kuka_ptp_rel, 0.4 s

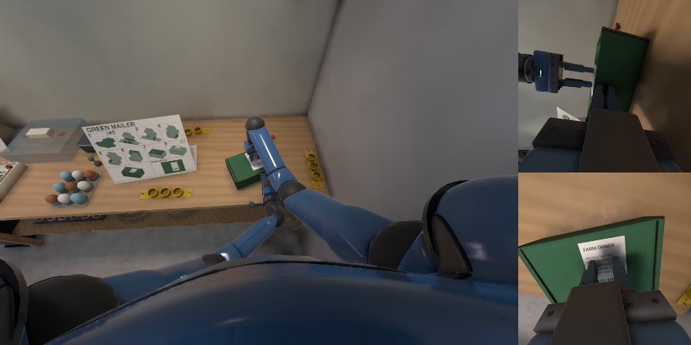R joints -15 35 67 0 -98 -1, 635 -70 95, 6 2 -100, 28 -96 0, 30. L joints -55 11 63 -93 -59 17, 528 -98 63, 99 7 -10, -10 -3 -99, 9. Torso joints 694. Base. Camera 99 -11 809, 52 -8 -85, -15 -99 0

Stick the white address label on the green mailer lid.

R: PTP_REL {A1 0.17, A2 -7.38, A3 12.10, A4 0.07, A5 -4.84, A6 -0.10}
L: PTP_REL {A1 0.01, A2 0.21, A3 -0.38, A4 -0.05, A5 0.01, A6 0.11}
L: GRIP(9.3)
SET_base({forward -0.3, left 0.0, turn_left -0.01})
